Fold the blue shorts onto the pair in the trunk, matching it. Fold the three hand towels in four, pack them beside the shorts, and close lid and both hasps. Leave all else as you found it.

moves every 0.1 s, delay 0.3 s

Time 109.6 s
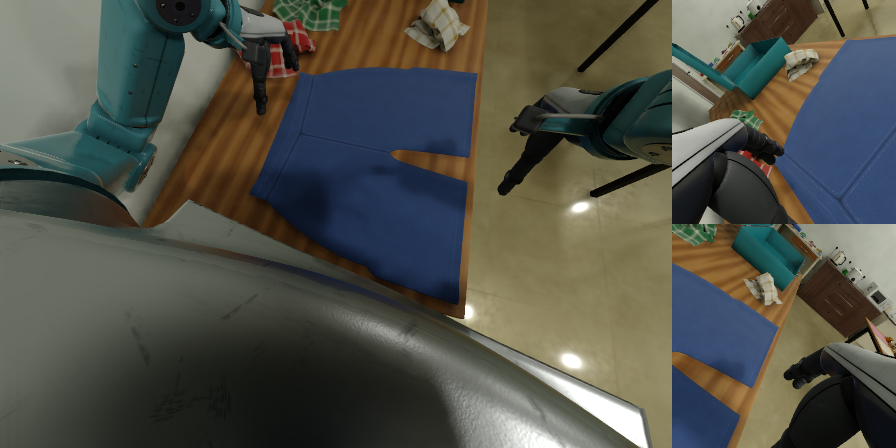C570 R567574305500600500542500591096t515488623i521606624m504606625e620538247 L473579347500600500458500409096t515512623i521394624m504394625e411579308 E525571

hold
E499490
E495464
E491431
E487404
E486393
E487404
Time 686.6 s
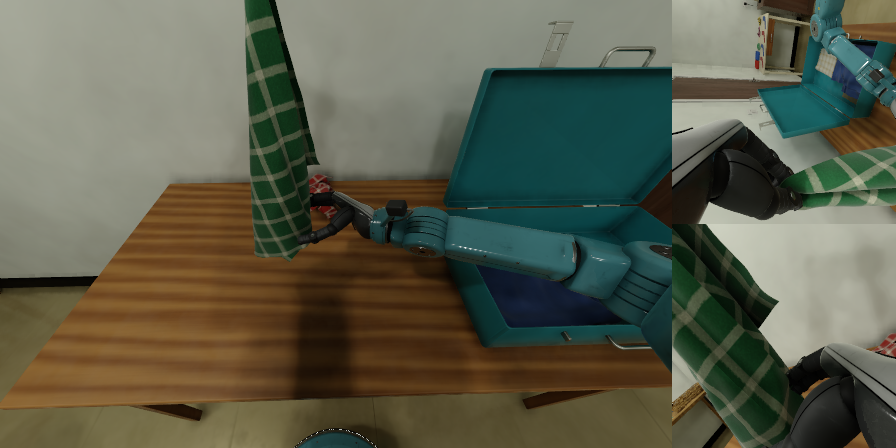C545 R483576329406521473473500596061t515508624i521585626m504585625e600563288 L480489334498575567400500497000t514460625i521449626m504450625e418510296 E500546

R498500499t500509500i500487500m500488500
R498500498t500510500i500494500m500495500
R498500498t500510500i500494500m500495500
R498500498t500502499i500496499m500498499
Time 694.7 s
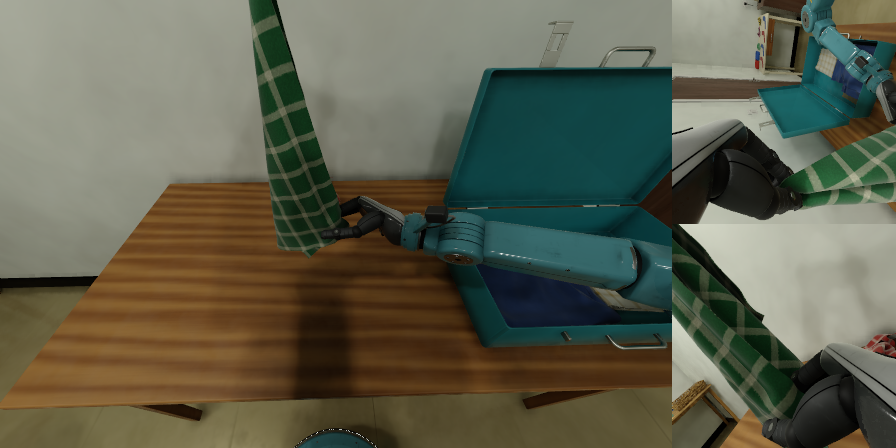C545 R495575324406520473473501596004t515534624i521553626m504554625e611557281 L480489334498575567400500497000t514460625i521449626m504450625e418510296 E500546

R506499501
R507499502
R506499501
R506498501t500501500i500507500m500505500
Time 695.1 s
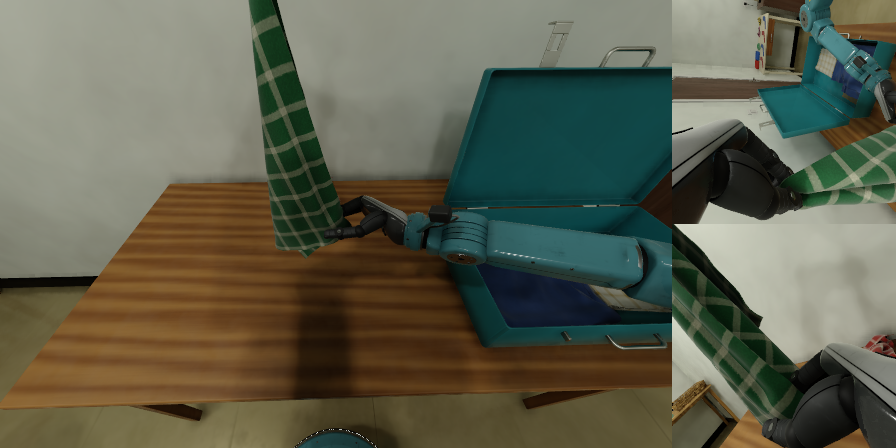C545 R497575325406520473473501596004t515534624i521553626m504554625e611556281 L480489334498575567400500497000t514460625i521449626m504450625e418510296 E500546

R506499501t500499500i500508500m500507500
R505499501
hold
hold
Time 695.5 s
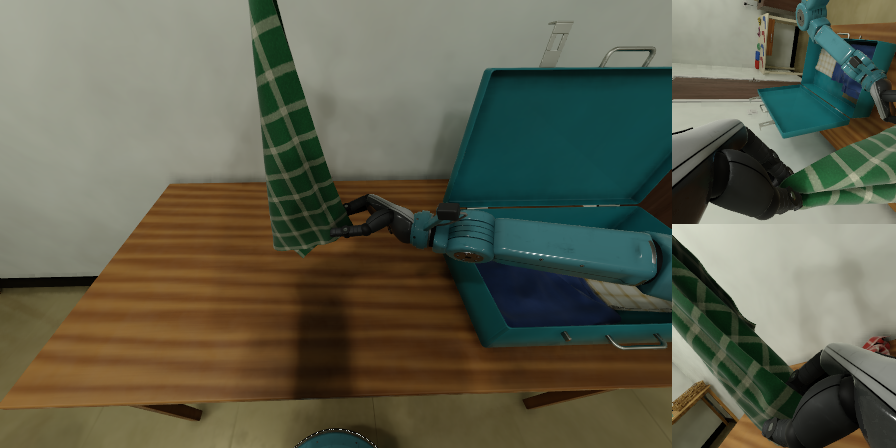C545 R500574325406520474473501596006t515534624i521555625m504556625e613553281 L480489334498575567400500497000t514460625i521449626m504450625e418510296 E500546

R500500500
hold
hold
hold
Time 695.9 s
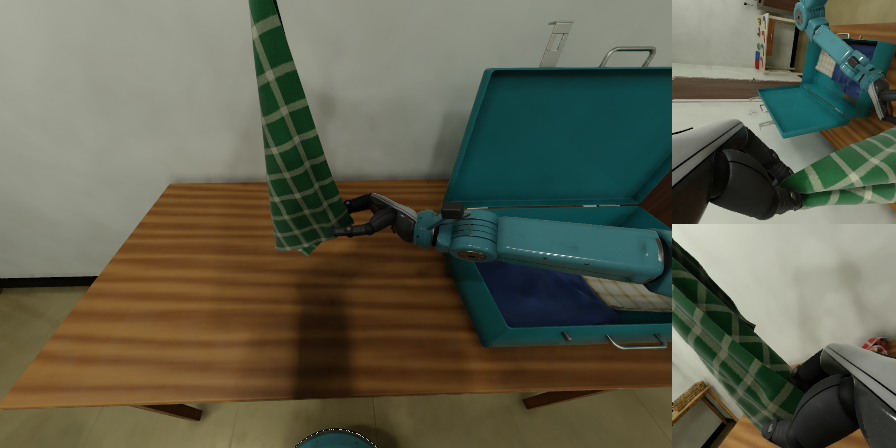C545 R501574325406520473473501596012t515533624i521561626m504560625e614551280 L480489334498575567400500497000t514460625i521449626m504450625e418510296 E500546

hold
hold
hold
hold
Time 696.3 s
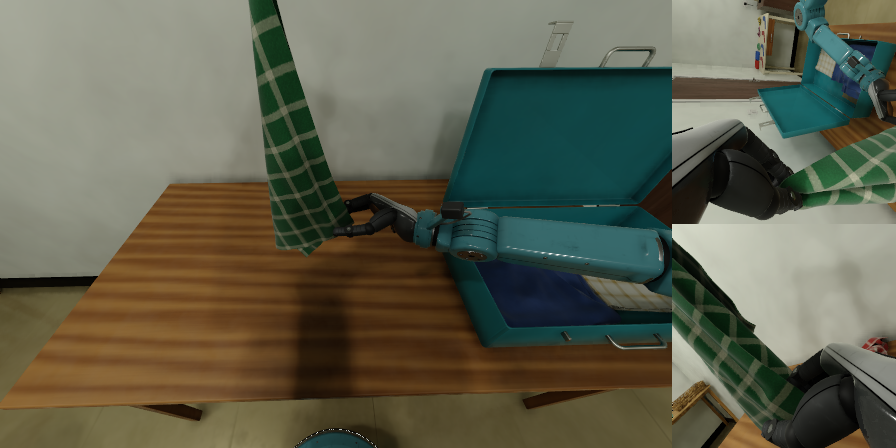C545 R501574325406520473473501596012t515533624i521561626m504560625e614551281 L480489334498575567400500497000t514460625i521449626m504450625e418510296 E500546

hold
Ri500498500m500499500
R501499501t500504500i500494500m500496500
hold
R502499502t500504500i500494500m500495500
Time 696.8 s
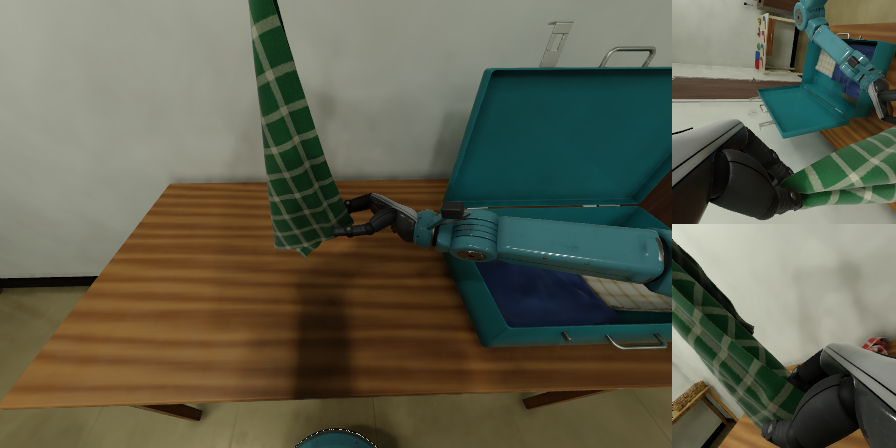C545 R501574325406520473473501596012t515533624i521561626m504560625e614551281 L480489334498575567400500497000t514460625i521449626m504450625e418510296 E500546

Rt500504500i500494499m500495500
R501499501t500504500i500494499m500495500
Rt500504500i500494499m500495500
Rt500504500m500495500
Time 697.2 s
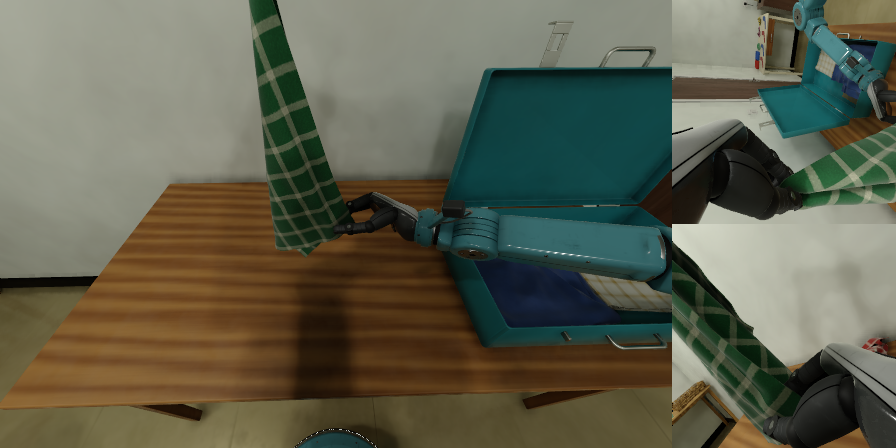C545 R501574326406520473473501596003t515537624i521555626m504556625e614550281 L480489334498575567400500497000t514460625i521449626m504450625e418510296 E500546

Rt500505500i500495499m500495500
Rt500507500m500495500
Rt500506498m500498499
Rt501511496i499492497m500496498
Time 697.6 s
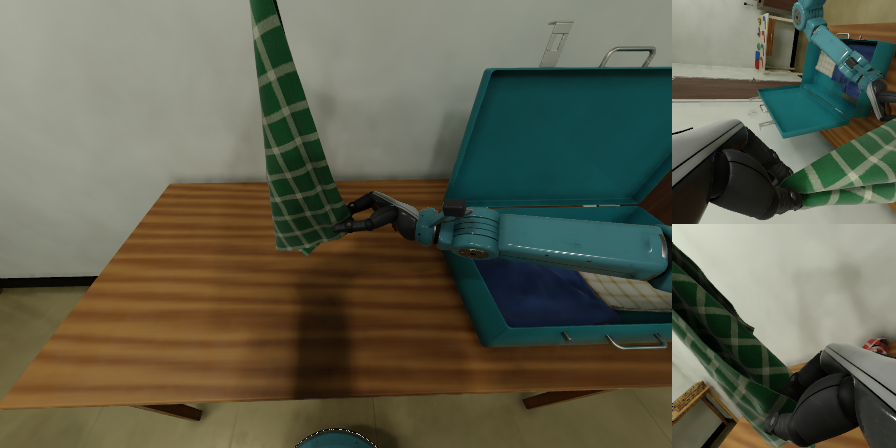C545 R501574326406520473473501596000t515538625i522551626m504551626e614549281 L480489334498575567400500497000t514460625i521449626m504450625e418510296 E500546

Rt501515495i498490496m500495497
hold
hold
hold
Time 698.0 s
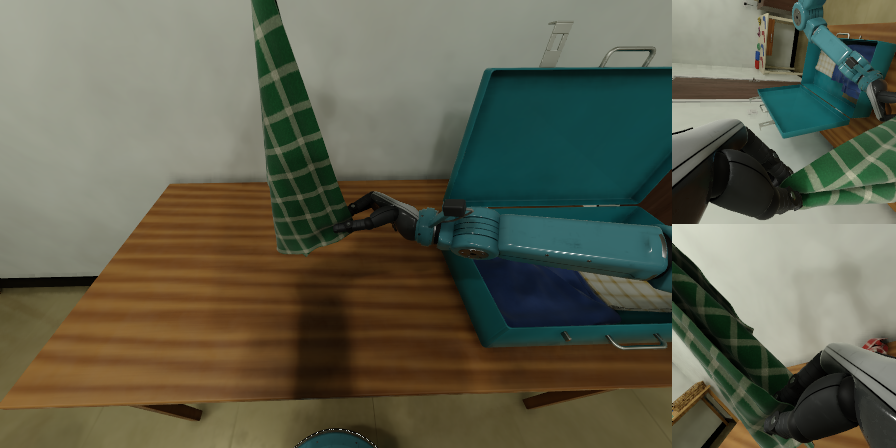C545 R501574326406520473473501596000t515539625i522550626m504549626e614549281 L480489334498575567400500497000t514460625i521449626m504450625e418510296 E500546

hold
hold
hold
hold
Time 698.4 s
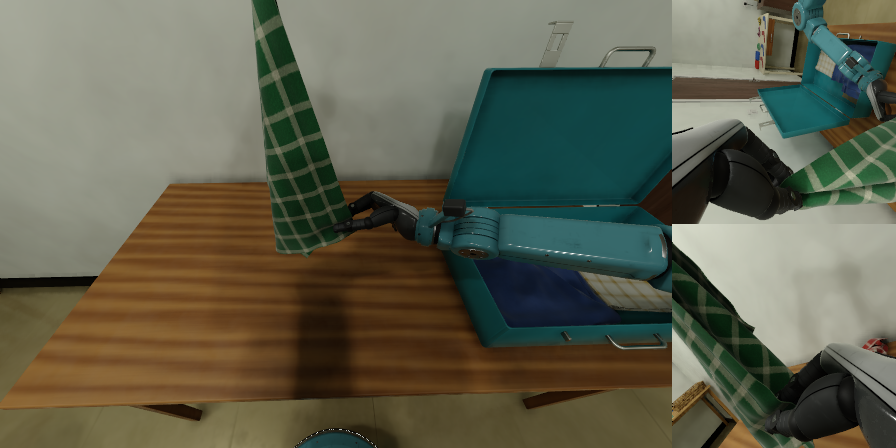C545 R501574326406520473473501596000t514540625i521551626m503549626e614549281 L480489334498575567400500497000t514460625i521449626m504450625e418510296 E500546

hold
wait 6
Re500505498
hold
hold
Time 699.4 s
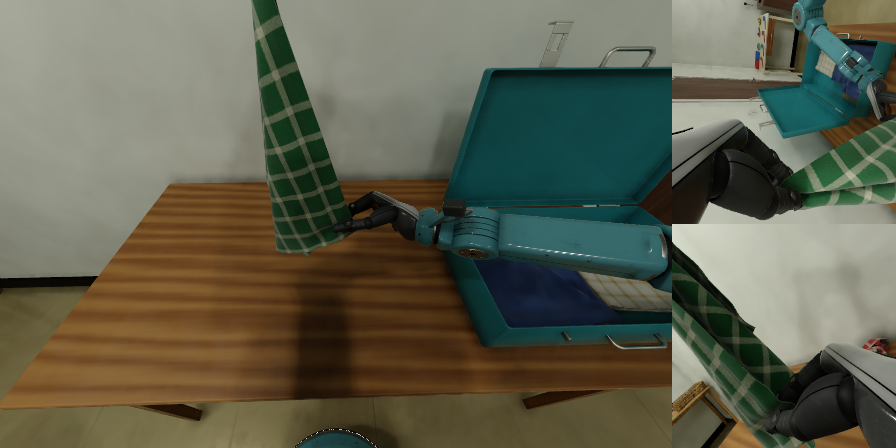C545 R501574326406520473473501596000t514540625i521551626m503549626e614549281 L480489334498575567400500497000t514460625i521449626m504450625e418510296 E500546

Re501504499
hold
hold
hold
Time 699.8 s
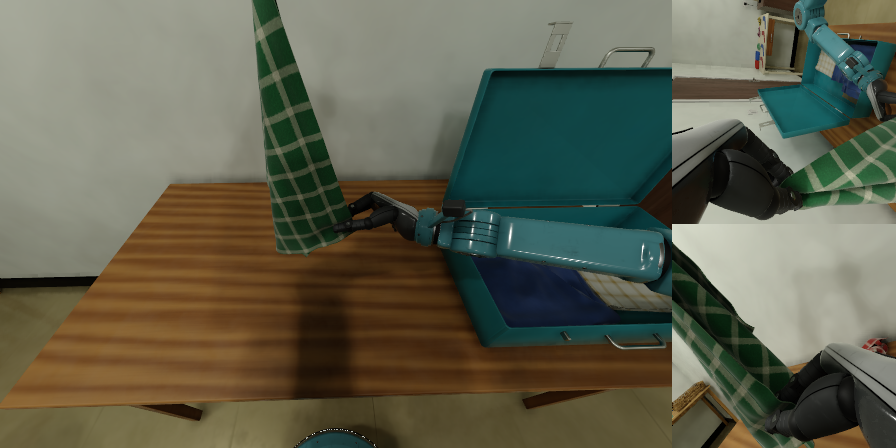C545 R501574326406520473473501596000t514540625i521551626m503549626e614551280 L480490334498575567400500497000t514460625i521449626m504450625e418510296 E500546

Re500505498
hold
hold
hold
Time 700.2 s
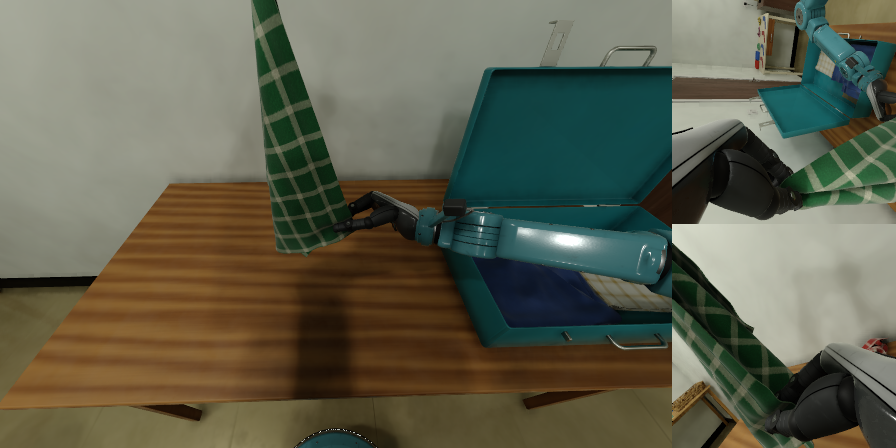C545 R501573326406520473473501596000t514540625i521551626m503549626e614551280 L480489334498575567400500497000t514460625i521449626m504450625e418509296 E500546

hold
hold
R500499500501502497500
R500499500501504494500
R501498499501507491500 L500501500
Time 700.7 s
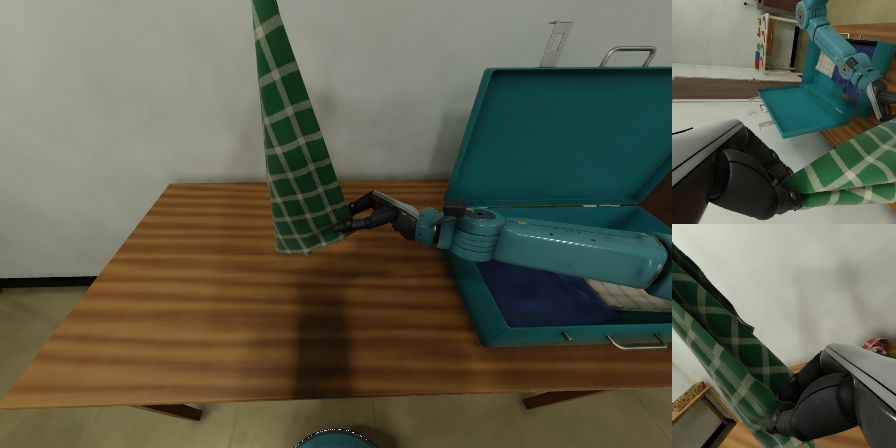C545 R501574326406520473473501596000t514540625i521551626m503549626e614553280 L480489334498575567400500497000t514460625i521449626m504450625e418510296 E500546

R503498499502509489500e502477502 L500503500
R504498498503509488500 L500504500
R504499498502508487500 L500505500
R505498499502507488500 L499506500499497499500
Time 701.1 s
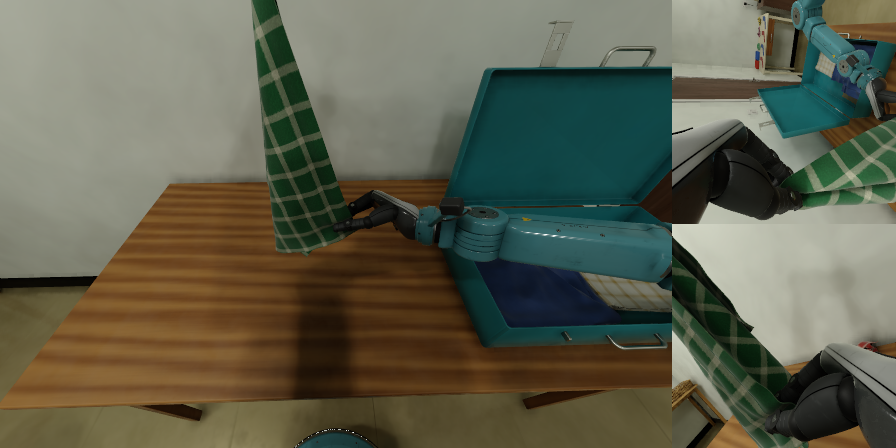C545 R501573326406528479479501598000t514540625i521551626m503549626e614547280 L480489334498575567400500497000t514460625i521449626m504450625e418510296 E500546

R506498499502505488500 L498507500497495498500
R509498500502502488500 L495508500496491497500
R512498501502500489500 L492510499495488495500
R515497502501499489500 L488512498494487495500
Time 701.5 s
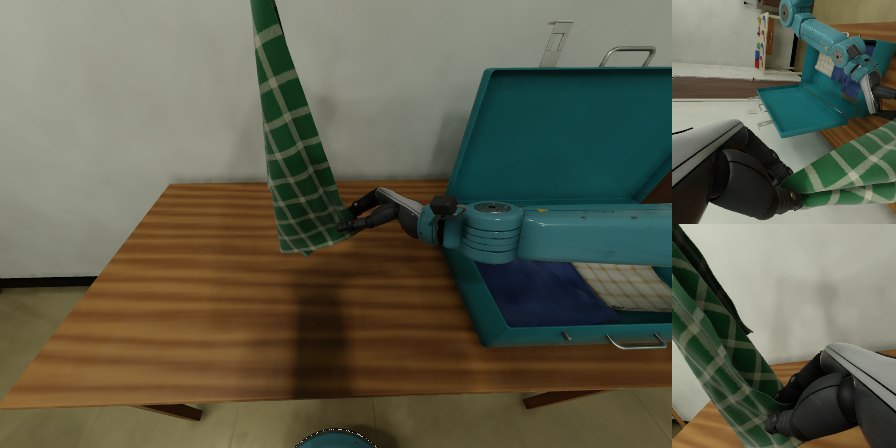C545 R504573326411544492491500600000t514540626i521551626m503549626e615537281 L480492334498575566400501496000t514460625i521449626m504450625e418511296 E500546

R518497502501498489500 L485514498494487495500
R519496502501498489500 L484516499494487495500
R519496502501499489500 L484517499494487495500e482507495
R518495503502499489500 L485517499494486495500e479504492
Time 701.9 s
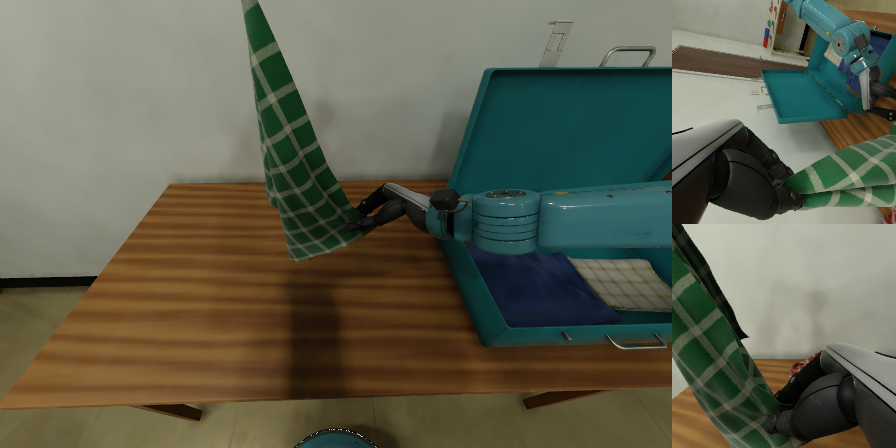C545 R509573327419558494493499600000t514540626i521551626m503549626e615526280 L477496333493580560402506480000t514460625i521449626m504450625e415514296 E500546

R516495502502498489500e496474491 L487517498494486495500e482504494
R516495502501498488500e495476491 L489517498493487494500t502488496
R516495502501499488500e494476491 L490518499493487494500
R515494502501499489500e494478491 L490519500494487495500
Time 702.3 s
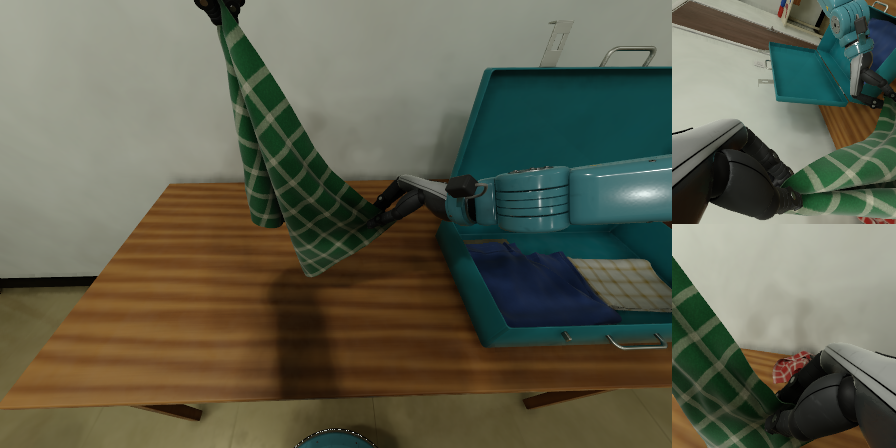C545 R517572327429570494490498600000t514540625i521551626m503549626e614512276 L470503332488585551409510461000t514460625i521449626m504450625e407517294 E500546

R514494501501499489500e494479491 L490521499494487495500
R515493501501499489500e494481491 L491521499494487495500e487507494
R515492502502499489500e496484491 L491522499494487495500e484503492
R513492502502498489500e498489492 L492522499494487495500e487504492
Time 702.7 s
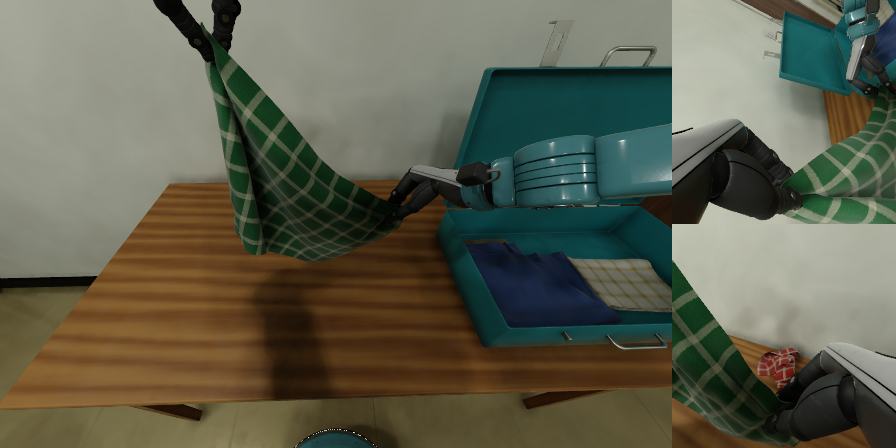C545 R524570328441581495488498599000t514540625i521551626m503549626e612503272 L466511331486590541419513443000t514460625i521449626m504450625e403521293 E500546

R512493502501498489500e500494494 L493523499494487495500
R511492502501499489500e501496495 L494523500494486495500
R511492501501499489500e502499497 L495523500494486495500
R510491501501499489500e502501498 L496523499494487495500
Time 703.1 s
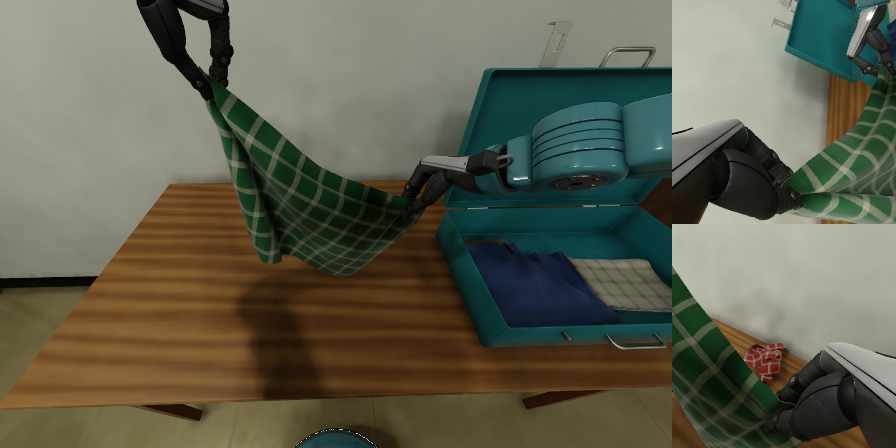C545 R531567329455589496486498599000t514540625i521551626m503549626e611497268 L462521331486594530433513427000t514460625i521449626m504450625e397524290 E500546

R509491501501499489500e501500499 L496523499494487495500
R509491502502498489500e501501500 L496524500494487495500e493507496
R508490502502498489500e500501501 L496525499494487495500e491503493
R508490501501499489500e499501503 L497525499494487495500e492505495
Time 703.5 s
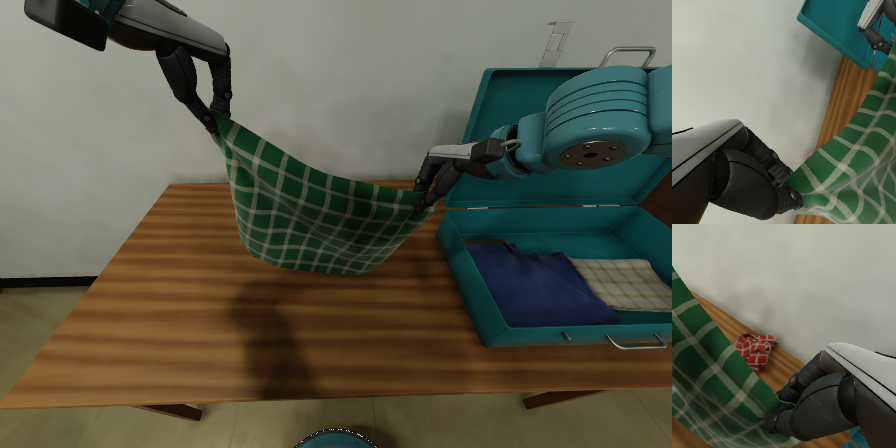C545 R536564330470595496484499599000t514540625i521551626m503549626e612496267 L460530330489598519449511415000t514460625i521449626m504450625e395528289 E500546

R507489501501499489500e499501503 L497525499494487495500
R506490502501499490500e497499503 L497524500495488495500
R505491501501499492500e496498502 L498521499495489496500
R503493501501499493500e497498502 L499516499496492497500
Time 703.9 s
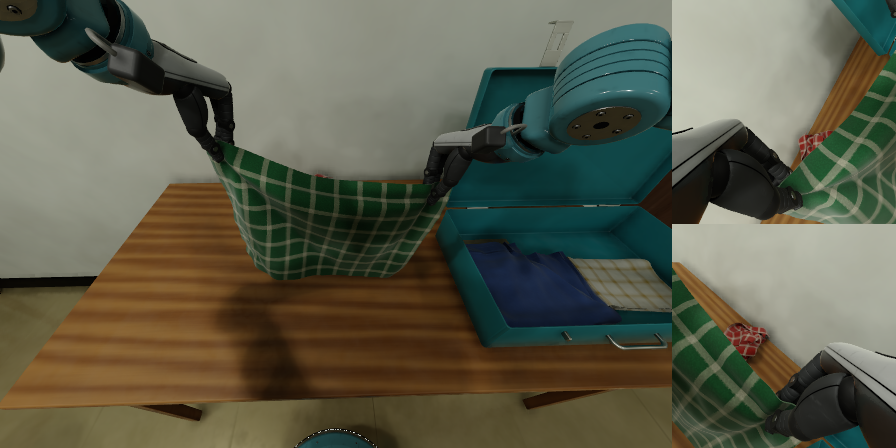C545 R540560330485599498482499598000t514540625i521551626m503549626e612497267 L458541329493599509467506406000t514460625i521449626m504450625e392530287 E500546

R502494501501499495500e498500503 L500512500498494498500
R501498500500500497500 L500507500499497499500
R501499500
hold
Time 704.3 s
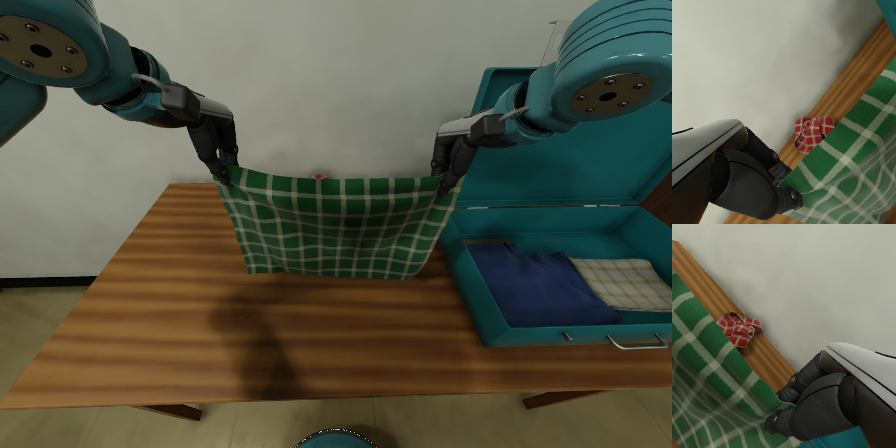C545 R543556331498600500480500598000t514540625i521551626m504549626e611496268 L458550328499600501483501402000t514460625i521449626m504450625e391534286 E500546

hold
hold
hold
hold
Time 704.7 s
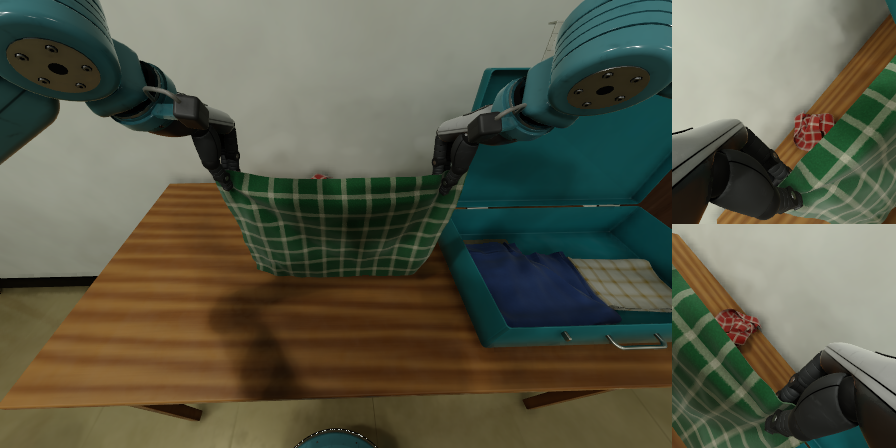C545 R543556331500600500480500598000t514540625i521551626m504549626e610496269 L458552328500600500485500401000t514460625i521449626m504450625e391535286 E500546

hold
hold
hold
hold
